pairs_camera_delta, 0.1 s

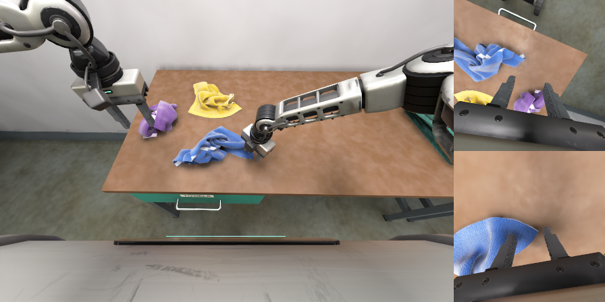R 99 10 600, -6 47 88, 67 67 -32, 49. L -225 -74 384, 0 53 85, -99 11 -7, 51. Base. Head 0 58. Camera 1339, 0 -53 -85

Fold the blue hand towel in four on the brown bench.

R: position x=+0 y=+1 z=+2 | base forward=+0 left=+0 turn_left=+0.0 | head pan=-0.1 tilt=-0.1
